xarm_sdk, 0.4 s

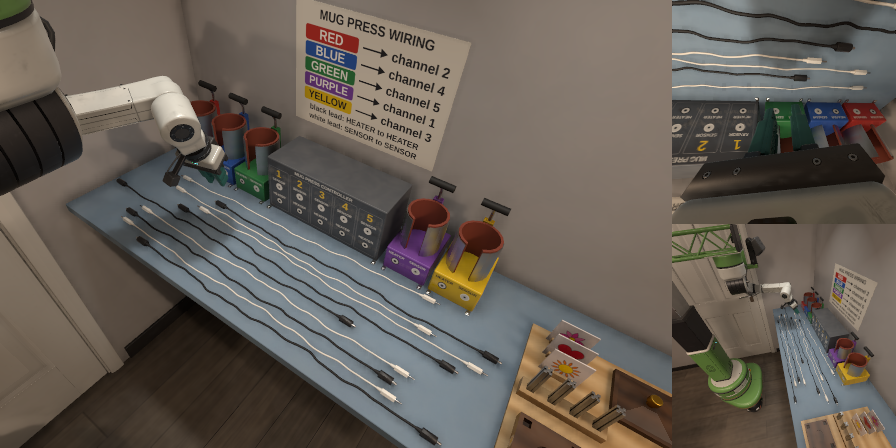R 721 185 151, 41 11 -91, -27 96 0, 22. Base. Camera 228 -443 736, 63 36 -69, 55 -83 8
arm.set_servo_cartesian([721.2, 184.5, 151.1, -179.8, 24.9, -164.2])
arm.set_gripper_position(201)
base.move(0.0, 0.0, 0.0)

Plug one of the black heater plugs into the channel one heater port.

arm.set_servo_cartesian([735.6, 188.8, 135.4, -180.2, 25.2, -136.2])
base.move(0.1, 0.0, 0.0)
